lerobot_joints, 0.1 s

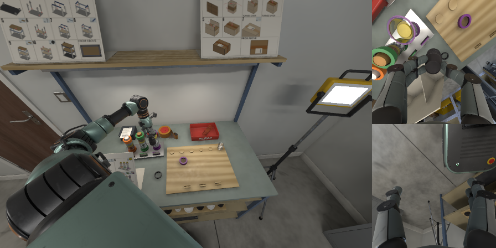R joints -25 3 45 1 -12 -87, 74 -277 642, 14 -4 -99, 5 100 -4, 126, tips 0 -75 146, 12 74 147, -12 74 147. L joints 4 63 88 71 -96 83, 415 528 1107, -4 -14 -99, -8 -99 15, 24, tips 0 21 145, 12 -20 147, -12 -21 146. Torso joints 933. Base. Head 35 43. Camera 118 49 1699, 60 42 -69, 57 -82 0
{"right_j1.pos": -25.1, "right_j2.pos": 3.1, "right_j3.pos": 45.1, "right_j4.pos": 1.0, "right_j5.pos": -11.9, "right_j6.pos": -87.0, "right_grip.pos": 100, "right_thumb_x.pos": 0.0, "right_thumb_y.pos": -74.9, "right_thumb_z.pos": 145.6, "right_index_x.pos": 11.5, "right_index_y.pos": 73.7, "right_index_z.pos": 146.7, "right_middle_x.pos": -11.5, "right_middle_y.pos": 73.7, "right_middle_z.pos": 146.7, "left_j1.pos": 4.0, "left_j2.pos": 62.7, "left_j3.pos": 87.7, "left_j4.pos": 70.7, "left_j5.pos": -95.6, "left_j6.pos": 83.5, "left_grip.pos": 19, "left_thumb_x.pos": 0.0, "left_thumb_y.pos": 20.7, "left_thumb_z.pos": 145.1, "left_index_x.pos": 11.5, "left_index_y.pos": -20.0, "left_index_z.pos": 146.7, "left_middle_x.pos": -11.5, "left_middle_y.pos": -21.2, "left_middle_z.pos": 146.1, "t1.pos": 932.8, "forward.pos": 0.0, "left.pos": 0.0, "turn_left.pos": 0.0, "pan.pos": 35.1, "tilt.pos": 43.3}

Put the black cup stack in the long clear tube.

{"right_j1.pos": -25.1, "right_j2.pos": 3.1, "right_j3.pos": 45.1, "right_j4.pos": 1.0, "right_j5.pos": -11.9, "right_j6.pos": -87.0, "right_grip.pos": 100, "right_thumb_x.pos": 0.0, "right_thumb_y.pos": -74.9, "right_thumb_z.pos": 145.6, "right_index_x.pos": 11.5, "right_index_y.pos": 73.6, "right_index_z.pos": 146.8, "right_middle_x.pos": -11.5, "right_middle_y.pos": 73.6, "right_middle_z.pos": 146.8, "left_j1.pos": 18.9, "left_j2.pos": 57.2, "left_j3.pos": 76.8, "left_j4.pos": 63.6, "left_j5.pos": -105.4, "left_j6.pos": 75.9, "left_grip.pos": 8, "left_thumb_x.pos": 0.0, "left_thumb_y.pos": 12.3, "left_thumb_z.pos": 142.2, "left_index_x.pos": 11.5, "left_index_y.pos": -13.4, "left_index_z.pos": 144.7, "left_middle_x.pos": -11.5, "left_middle_y.pos": -15.3, "left_middle_z.pos": 144.3, "t1.pos": 932.8, "forward.pos": -0.1, "left.pos": 0.0, "turn_left.pos": 0.0, "pan.pos": 35.0, "tilt.pos": 43.3}
